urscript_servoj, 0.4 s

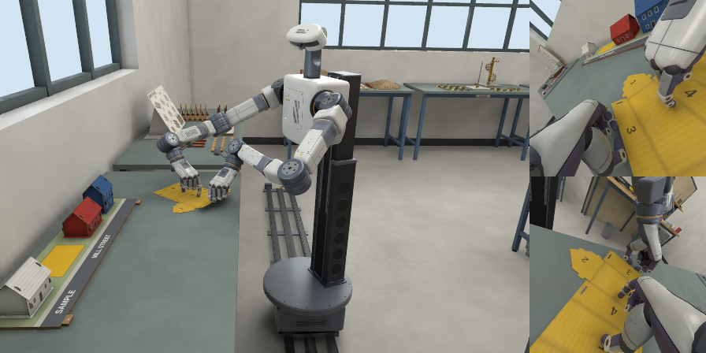R joints 62 12 -62 53 93 -87 -87, 574 -21 15, 0 0 -100, -51 86 0, 47, tips 15 4 123, 15 88 124, 6 43 75, -10 41 66, -21 39 60. L joints 52 30 -78 113 18 -105 101, 498 113 13, 3 2 -100, -86 -50 -4, 4, tips 16 -33 107, 18 -61 108, 6 -43 74, -10 -40 66, -21 -39 59. Torso joints 691. Base. Camera 919 1498 673, -38 -85 -36, -92 40 2
servoj([1.0824, 0.2015, -1.0850, 0.9335, 1.6169, -1.5137, -1.5126]) # right
rq_move(130) # right
set_thumb([0.015, 0.004, 0.123]) # right
set_index([0.015, 0.088, 0.124]) # right
set_middle([0.006, 0.043, 0.075]) # right
set_ring([-0.010, 0.041, 0.066]) # right
set_little([-0.021, 0.039, 0.060]) # right
servoj([0.9055, 0.5196, -1.3544, 1.9636, 0.3210, -1.8374, 1.7598]) # left
rq_move(244) # left
set_thumb([0.016, -0.033, 0.107]) # left
set_index([0.018, -0.061, 0.108]) # left
set_middle([0.006, -0.043, 0.074]) # left
set_ring([-0.010, -0.040, 0.066]) # left
set_little([-0.021, -0.039, 0.059]) # left
set_torso([0.691])
set_base([0.000, 0.000, 0.0000])

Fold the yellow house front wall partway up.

servoj([1.0763, 0.1851, -1.0918, 0.8920, 1.6104, -1.5040, -1.5361]) # right
rq_move(133) # right
set_thumb([0.013, 0.006, 0.123]) # right
set_index([0.015, 0.091, 0.125]) # right
set_ring([-0.010, 0.040, 0.067]) # right
servoj([0.9564, 0.4621, -1.3471, 1.9177, 0.3612, -1.8563, 1.7488]) # left
rq_move(241) # left
set_thumb([0.020, -0.032, 0.106]) # left
set_middle([0.006, -0.044, 0.074]) # left
set_ring([-0.010, -0.040, 0.065]) # left
set_little([-0.021, -0.039, 0.058]) # left
set_torso([0.689])
set_base([0.000, 0.000, -0.0005])
